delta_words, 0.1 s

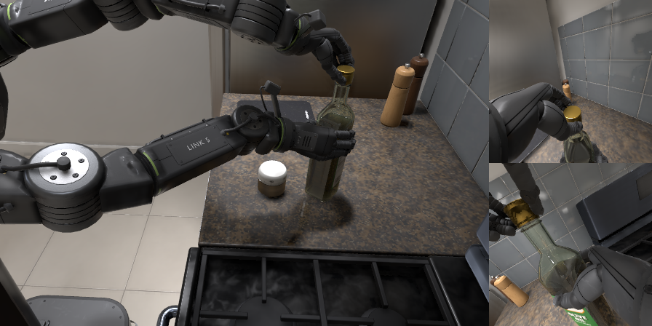R 187 408 623, 56 34 76, 81 -1 -59, 55, tips 14 7 105, 19 74 105, 5 74 105, -9 74 102, -22 74 92. L 183 286 618, 59 80 -14, -49 21 -85, 24, tips 14 -23 104, 17 -61 105, 2 -60 105, -10 -55 103, -23 -57 92. Camera 570, 1 62 78, 100 -2 0

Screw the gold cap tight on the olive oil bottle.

R down 6 near 1 tipaway 0 close 15t497547484i498473495m500485497r500493500l500498501 L right 1 down 1 away 3 tipnear 1 cw 25 close 15t504462479i500526491m501513496r500500500l500500500
